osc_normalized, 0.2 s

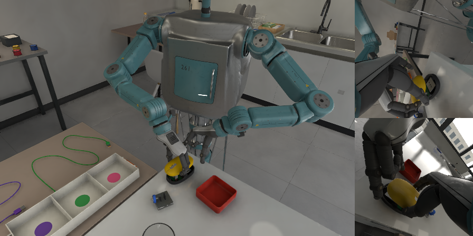R 471 92 62, 2 2 -100, 37 93 2, 59, tips 14 10 124, 21 84 125, 4 84 125. L 401 121 78, 52 -22 -83, 32 95 -5, 62, tips 15 5 124, 16 -100 126, 6 -44 75. Base. Camera 1019 364 682, -74 -37 -56, -45 89 1

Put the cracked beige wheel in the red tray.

[0.164, -0.106, 0.062, 0.020, -0.091, -0.004, 0.08, 0.008, 0.000, 0.000, 0.000, 0.000, 0.000, 0.000, 0.000, 0.000, 0.015, -0.006, -0.007, -0.029, 0.034, 0.056, -0.01, 0.000, 0.000, 0.000, 0.000, 0.039, -0.019, 0.000, 0.000, 0.000, 0.000, 0.000, 0.000]
